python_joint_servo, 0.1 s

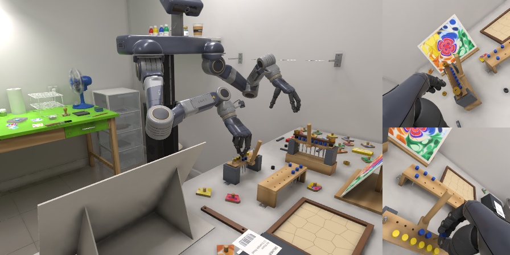R joints 26 58 -92 108 21 -96 84, 449 -48 121, 0 0 -100, 99 -15 0, 3, tips 15 36 124, 24 54 125, 7 55 126, -10 43 56, -22 42 51. L joints 67 63 -65 118 51 -92 33, 462 270 249, 0 0 -100, -100 0 0, 96, tips 15 12 123, 21 -106 124, 4 -106 125, -13 -107 122, -28 -104 102. Torso joints 615. Base. Camera 958 -848 509, -67 68 -29, 71 70 -1
right.servo_j([0.457, 1.006, -1.602, 1.891, 0.369, -1.674, 1.469])
right.gripper.move(0.003)
right.move_thumb(0.015, 0.036, 0.124)
right.move_index(0.024, 0.054, 0.125)
right.move_middle(0.007, 0.055, 0.126)
right.move_ring(-0.010, 0.043, 0.056)
right.move_little(-0.022, 0.042, 0.051)
left.servo_j([1.169, 1.095, -1.140, 2.051, 0.895, -1.610, 0.569])
left.gripper.move(0.096)
left.move_thumb(0.015, 0.012, 0.123)
left.move_index(0.021, -0.106, 0.124)
left.move_middle(0.004, -0.106, 0.125)
left.move_ring(-0.013, -0.107, 0.122)
left.move_little(-0.028, -0.104, 0.102)
torso.move(0.615)
base.move(0.000, 0.000, 0.000)

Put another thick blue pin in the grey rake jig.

right.servo_j([0.468, 0.980, -1.660, 1.863, 0.329, -1.626, 1.499])
right.gripper.move(0.000)
right.move_thumb(0.014, 0.043, 0.122)
right.move_index(0.023, 0.052, 0.125)
right.move_middle(0.006, 0.049, 0.124)
left.servo_j([1.171, 1.093, -1.141, 2.052, 0.893, -1.609, 0.568])
